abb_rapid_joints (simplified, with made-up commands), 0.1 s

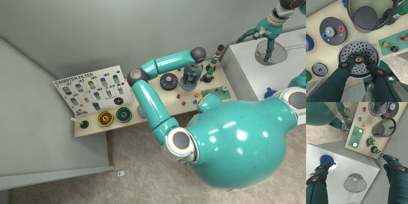R joints 108 87 -58 120 126 -107 48, 306 -256 416, 0 1 -100, 96 29 0, 126, tips 0 -75 146, 12 74 147, -12 74 147. L joints 94 35 -71 109 -89 93 -29, 366 5 196, 2 4 -100, -53 -85 -5, 19, tips 0 24 155, 12 -10 156, -12 -13 156. Torso joints 483. Base. Camera -12 295 988, 38 -5 -93, -32 -94 -8
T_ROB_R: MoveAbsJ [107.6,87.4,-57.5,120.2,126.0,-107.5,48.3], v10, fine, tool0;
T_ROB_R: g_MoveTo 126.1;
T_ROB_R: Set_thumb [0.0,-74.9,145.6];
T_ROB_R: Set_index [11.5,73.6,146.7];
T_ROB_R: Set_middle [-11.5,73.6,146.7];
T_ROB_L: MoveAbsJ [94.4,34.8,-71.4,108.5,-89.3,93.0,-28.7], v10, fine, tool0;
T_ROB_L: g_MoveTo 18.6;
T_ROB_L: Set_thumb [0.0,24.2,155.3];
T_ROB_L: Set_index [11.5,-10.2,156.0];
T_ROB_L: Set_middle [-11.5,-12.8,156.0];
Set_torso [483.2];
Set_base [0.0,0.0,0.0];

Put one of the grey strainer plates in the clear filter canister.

T_ROB_L: MoveAbsJ [97.0,29.1,-71.6,96.2,-89.7,93.3,-35.3], v500, fine, tool0;
T_ROB_L: g_MoveTo 3.8;
T_ROB_L: Set_thumb [0.0,16.2,154.0];
T_ROB_L: Set_index [11.5,-9.0,155.3];
T_ROB_L: Set_middle [-11.5,-10.1,155.4];
Set_base [-0.1,0.0,0.0];
